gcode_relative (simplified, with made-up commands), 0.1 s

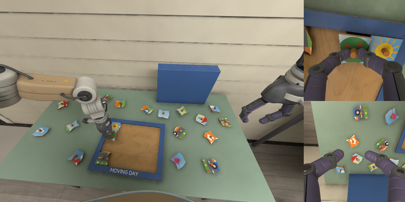R 320 -290 326, 0 0 -100, 0 100 0, 33, tips 0 -25 146, 0 25 146. L 369 250 51, 0 0 -100, 99 13 0, 7, tips 0 11 146, 0 -13 147. Base. Head 5 48. Camera 99 6 633, 66 5 -75, 8 -100 0

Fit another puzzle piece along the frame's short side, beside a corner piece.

T1 G91 G1 X0.0 Y0.0 Z0.0 A0.0 B0.0 C0.0 S34.1
T2 G91 G1 X0.0 Y0.3 Z-2.2 A0.0 B0.0 C0.0 S0.0
